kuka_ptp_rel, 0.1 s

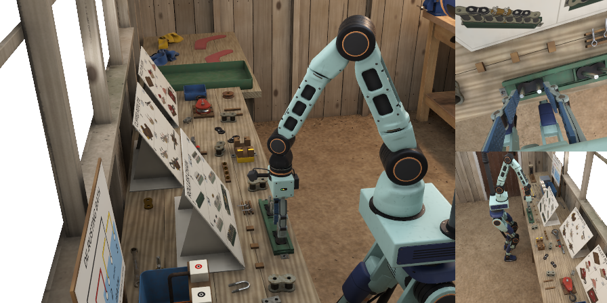R joints 9 19 -11 136 8 25 -27, 338 -107 61, 0 0 -100, 0 -100 0, 58. Torso joints 377. Base. Camera 602 1206 1007, -8 -88 -46, -99 10 -3

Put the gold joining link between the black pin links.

PTP_REL {A1 -0.81, A2 -2.47, A3 -0.85, A4 -0.07, A5 -1.14, A6 2.43, A7 1.04}
